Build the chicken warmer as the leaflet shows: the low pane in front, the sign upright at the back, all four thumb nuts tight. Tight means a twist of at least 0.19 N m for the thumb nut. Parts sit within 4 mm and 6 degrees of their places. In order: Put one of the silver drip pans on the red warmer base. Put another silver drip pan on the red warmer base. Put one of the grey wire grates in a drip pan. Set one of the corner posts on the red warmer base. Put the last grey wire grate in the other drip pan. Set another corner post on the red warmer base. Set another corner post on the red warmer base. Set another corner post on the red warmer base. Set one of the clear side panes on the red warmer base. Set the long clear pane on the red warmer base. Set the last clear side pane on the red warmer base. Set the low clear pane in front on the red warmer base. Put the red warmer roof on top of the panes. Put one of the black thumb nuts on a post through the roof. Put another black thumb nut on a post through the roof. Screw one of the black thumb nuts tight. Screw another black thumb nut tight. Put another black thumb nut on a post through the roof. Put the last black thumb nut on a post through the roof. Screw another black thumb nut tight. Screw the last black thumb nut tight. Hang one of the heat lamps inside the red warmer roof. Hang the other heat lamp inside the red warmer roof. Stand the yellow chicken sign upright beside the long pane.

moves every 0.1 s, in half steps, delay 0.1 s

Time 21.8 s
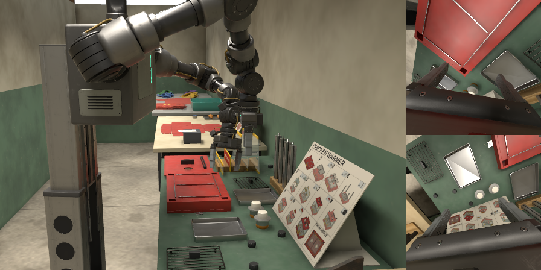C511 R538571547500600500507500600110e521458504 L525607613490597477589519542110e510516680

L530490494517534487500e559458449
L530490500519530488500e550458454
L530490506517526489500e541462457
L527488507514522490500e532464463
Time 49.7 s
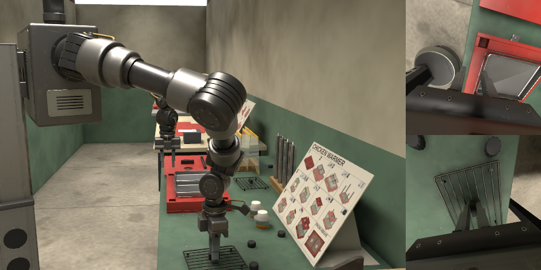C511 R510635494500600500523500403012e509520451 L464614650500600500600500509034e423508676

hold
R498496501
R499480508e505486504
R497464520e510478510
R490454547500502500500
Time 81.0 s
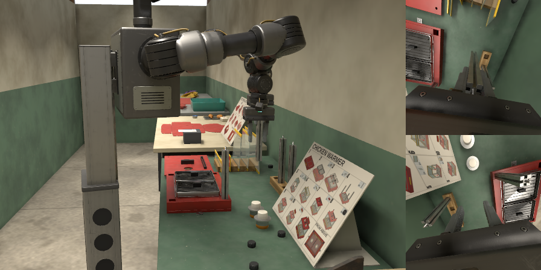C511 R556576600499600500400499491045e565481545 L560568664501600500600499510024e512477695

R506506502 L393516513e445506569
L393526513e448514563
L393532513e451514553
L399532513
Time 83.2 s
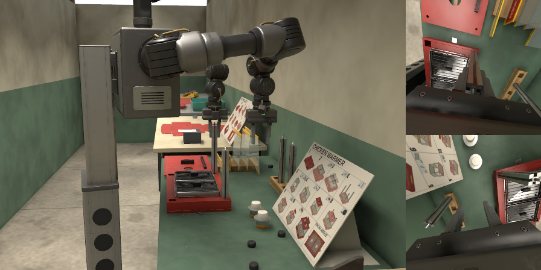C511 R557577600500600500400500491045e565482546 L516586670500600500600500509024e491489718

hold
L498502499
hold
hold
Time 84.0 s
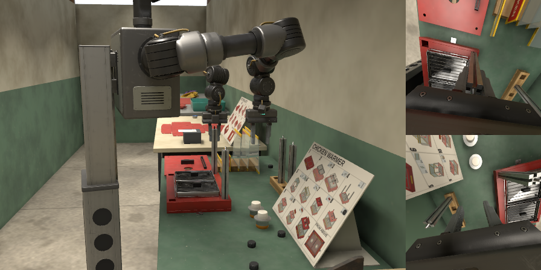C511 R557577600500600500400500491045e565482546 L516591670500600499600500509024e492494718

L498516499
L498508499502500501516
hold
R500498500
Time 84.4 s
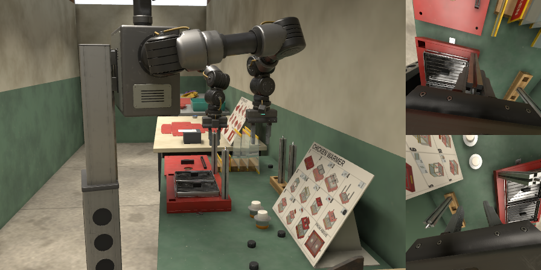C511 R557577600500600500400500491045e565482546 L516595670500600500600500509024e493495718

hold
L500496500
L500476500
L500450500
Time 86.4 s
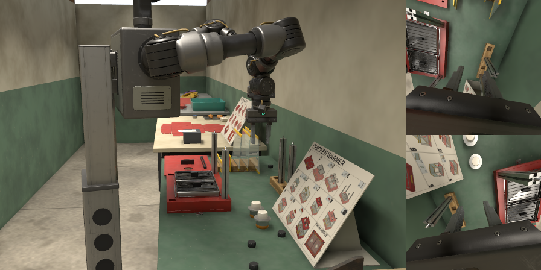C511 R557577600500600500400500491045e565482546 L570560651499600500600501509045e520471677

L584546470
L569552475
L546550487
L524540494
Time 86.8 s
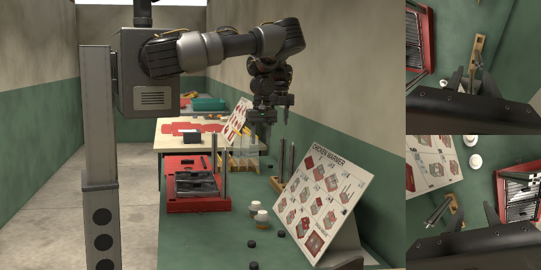C511 R557577600500600500400500491045e565482546 L586569645499600499600501509045e529482659

L508526499
L500512500
hold
hold
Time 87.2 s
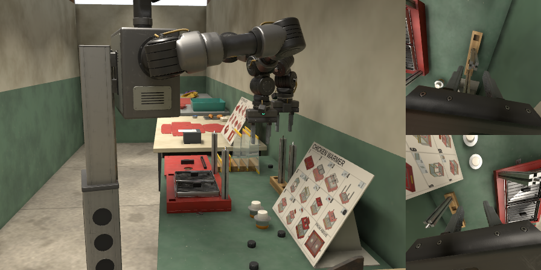C511 R557577600500600500400500491045e565482546 L588574645500600500600500509045e529485657

hold
L499520502500498500500
L500542503
L500554503
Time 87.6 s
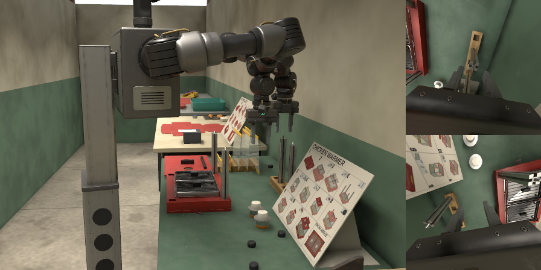C511 R557577600500600500400500491045e565482546 L588577645500600500600500510045e530489657

L502554501
L500554500
L498554499
L498544499
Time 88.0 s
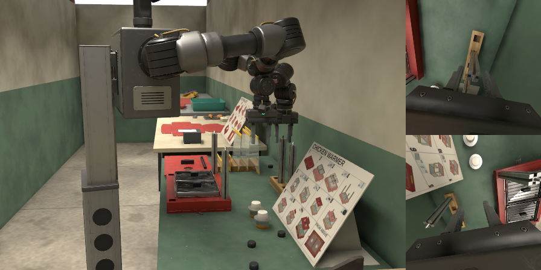C511 R557577600500600500400500491045e565482546 L588588645500600500600500510045e530497655

L500536500500500500460
L500522500500500500460
L500510500500500500460
L500502500501500498461
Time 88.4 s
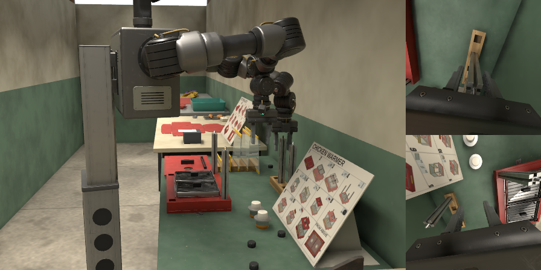C511 R557577600500600500400500491045e565482546 L588595645500600500600500510032e530502654

hold
L500500500500500500500
L502496501
L500478500
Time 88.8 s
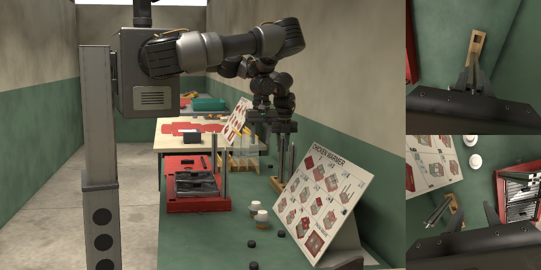C511 R557577600500600500400500491045e565482546 L588595645500600500600500510024e530502654

L499454502
L497438503
R502496501 L495430509
R519486506 L489428531
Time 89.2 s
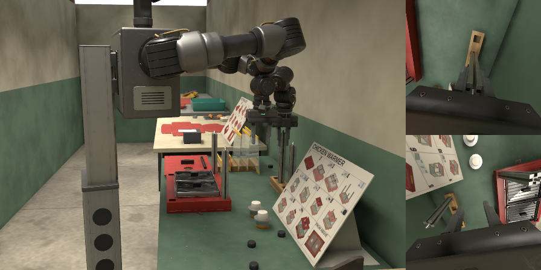C511 R557577600500600500400500491045e565482546 L588586645500600500600500510024e530493658

R539474513 L484430555
R564462524 L478442574
R579456531 L476458580
R589462535 L479474567
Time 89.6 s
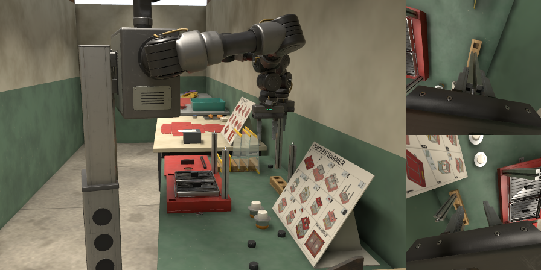C511 R567570604500600500400500491045e564478548 L584572658500600500600500510024e525483671

R593476533 L486482546
R587502528 L493492520
R575526523 L499496507
R549536516
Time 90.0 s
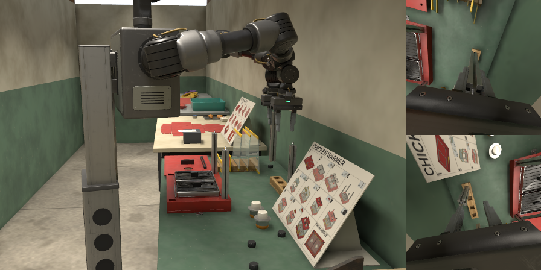C511 R586568611499600500400499491045e559481559 L582569666500600500600500510024e523481676

R526534509
R509522505 L498498499
R502510501
hold
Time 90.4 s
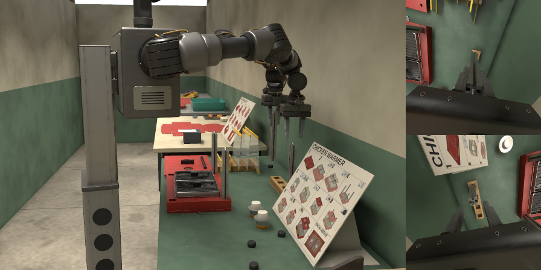C511 R592573613499600500400499491045e558485563 L582569666500600500600500510024e523481676

hold
hold
hold
hold
hold
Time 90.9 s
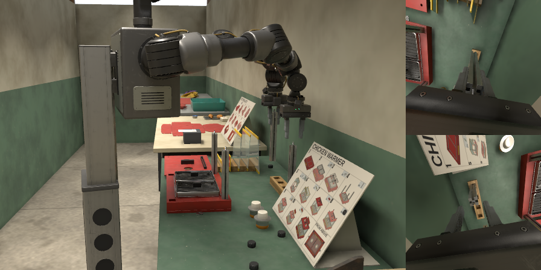C511 R592574613500600500400500491045e558485563 L582569666500600500600500510024e523481676

R497498500
hold
hold
hold
R497520500
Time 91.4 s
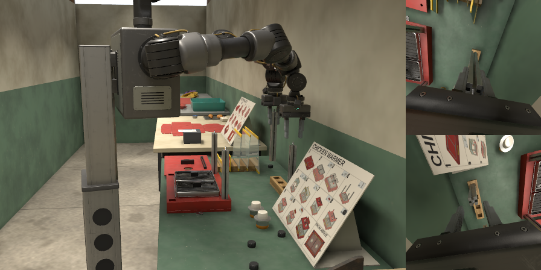C511 R591574613500600500400500491045e558485563 L582569666500600500600500510024e523481676

R497540500
R499552502e496530510
R502554501
R498556499
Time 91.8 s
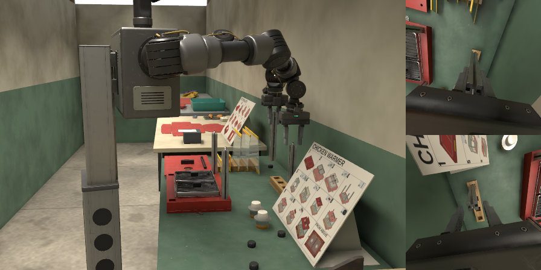C511 R591584613500600500400500491045e558492565 L582569666500600500600500510024e523481676

R498552499
R500546500
R500538500
R500522500
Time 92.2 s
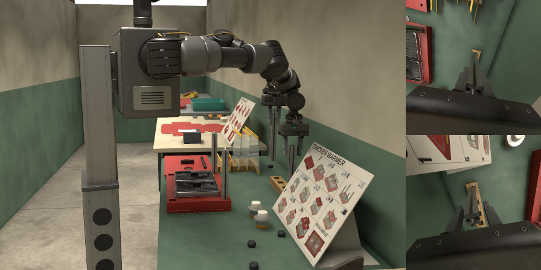C511 R591594613500600500400500491045e557499566 L582569666500600500600500510024e523481676

R500508500
hold
R498500499500500500460
R498498499500500500460
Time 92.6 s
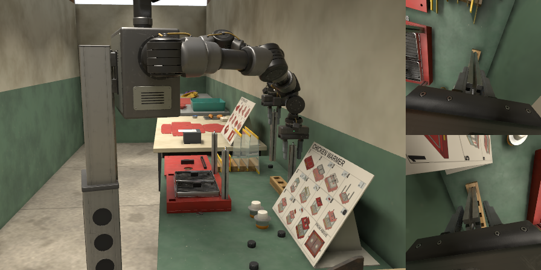C511 R591595613500600500400500491045e557500567 L582569666500600500600500510024e523481676

R500498500500500500460
R500498500500500500462
hold
hold
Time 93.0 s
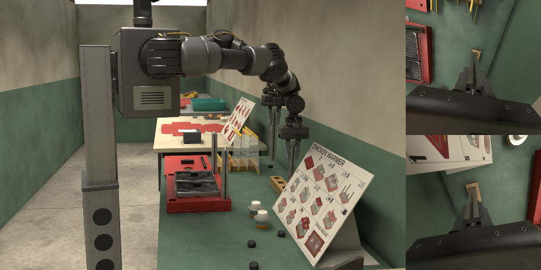C511 R591595613500600500400500491024e557500567 L582569666500600500600500510024e523481676

R498496499
R498480499
R498458499
R498442499
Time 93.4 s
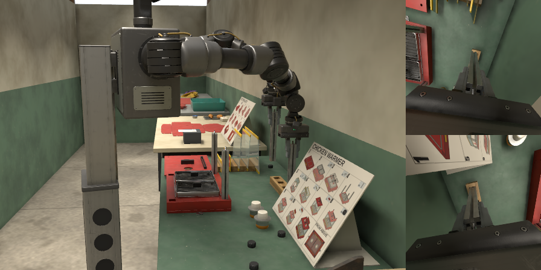C511 R591591613500600500400500491024e558497565 L582569666500600500600500510024e523481676

R491434498
R474428491
R456428480e519432450
R437440466e521438439
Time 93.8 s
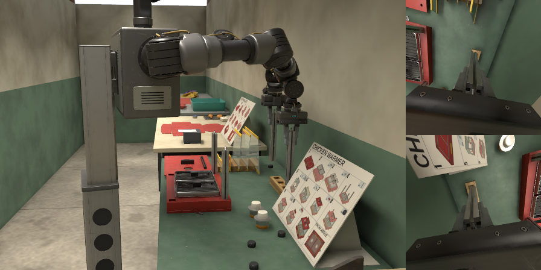C511 R586577611500600500400500491024e560485559 L582569666500600500600500510024e523481676

R425452456e522450429
R427468444
R436480439
R455492448
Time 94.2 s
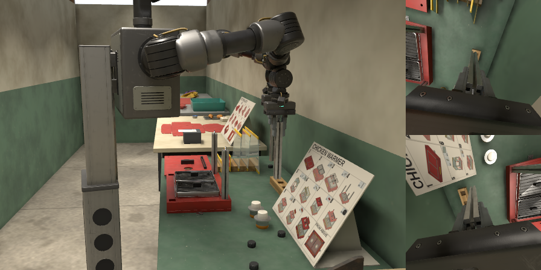C511 R572569600501600500400501491024e565477543 L582569666500600500600500510024e523481676

R470498461
R486500480
R495500493
hold
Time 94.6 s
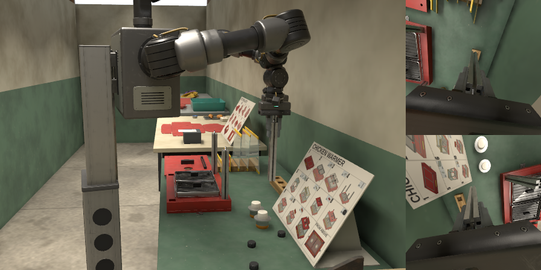C511 R568569595500600500400500491024e566477538 L582569666500600500600500510024e523481676

hold
B499500501
B493500508
B481500521
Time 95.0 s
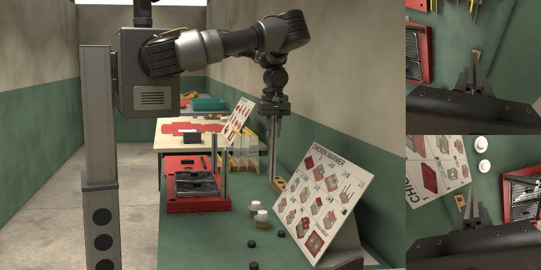C511 R567569595499600500401499490024e565477539 L581570667500600500599500511024e521481676

R493496502 B468499537
L485492502 B457498551
L480490503 B448497562
B442496566
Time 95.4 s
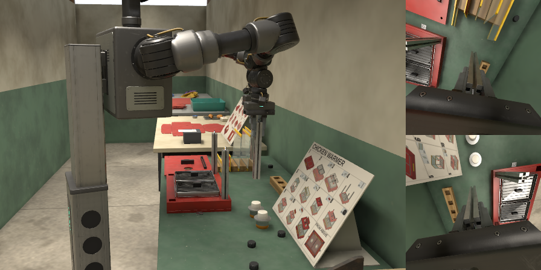C511 R547570608499600500403499476024e553477551 L550570681499600500597501525024e489480682

R489494496 B438496569
L497496492 B438496568
B442497565
B450497556
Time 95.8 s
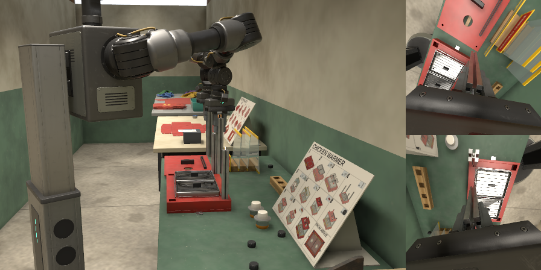C511 R511569618500600500410500456024e530477565 L499569689501600500590499544024e441481679

L508504502 B459498547
B470499534
R503498497 L504498498 B483499518
L507498497
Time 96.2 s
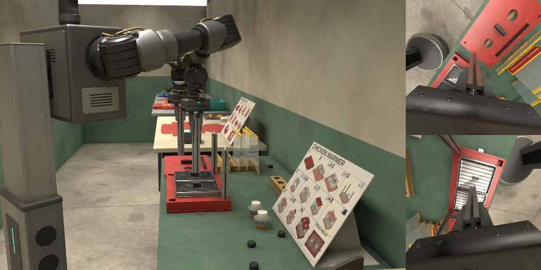C511 R493569621500600500415500447024e518477570 L473569691501600500584499554024e417481673

L513502499
R510504503
hold
hold
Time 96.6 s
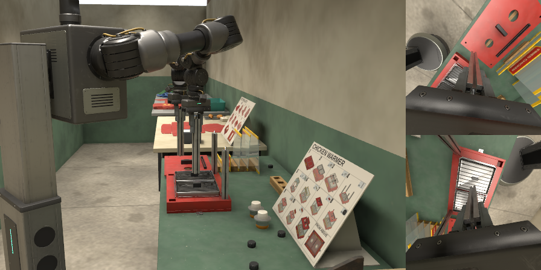C511 R495570621499600500415499447024e519477569 L476570691499600500584501554024e418481673

hold
hold
hold
hold
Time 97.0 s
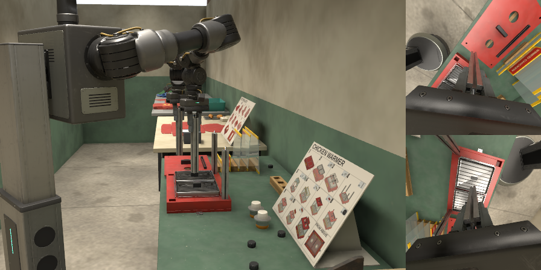C511 R494569621500600500415500447024e518477569 L475569691500600500584500554024e418481673

hold
R487494484500506500500
R474490463500512500500
R464488443500518500500e509474479
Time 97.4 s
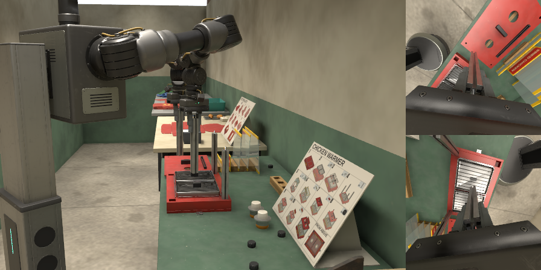C511 R492568617500600500413500450024e520477568 L475569691500600500584500554024e418481673

R458490429500522500500e508470477
R452498420500526500500e512484478
R449506417498528501500
R452518418498528501500
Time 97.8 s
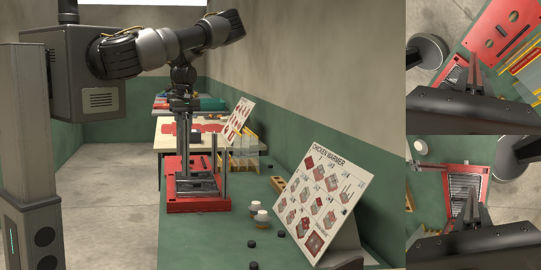C511 R482568601500600500405501467024e522473563 L475569691500600500584500554024e418481673

R456532425498526501500
R464546437499524503500
R471552451499522503500
R483546468500518500500
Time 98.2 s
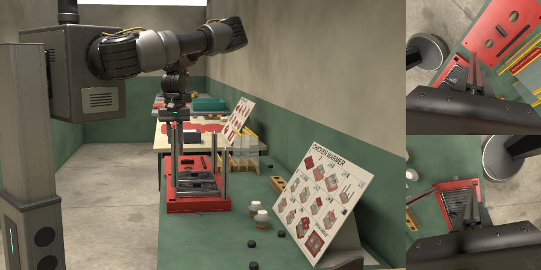C511 R474577588500600500401500485024e524482564 L475569691500600500584500554024e418481673

R492532486500512500500
R496518495e496510506
Re495500504
hold
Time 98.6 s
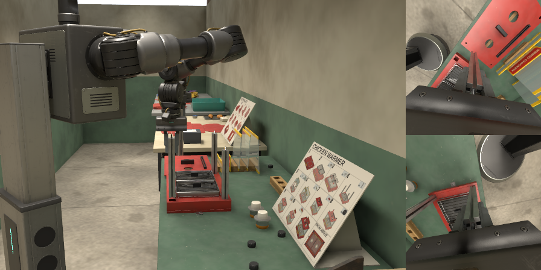C511 R473582586500600500400500490024e523485565 L475569691500600500584500554024e418481673

hold
hold
R500508500
R500516500499500498500
R499518498
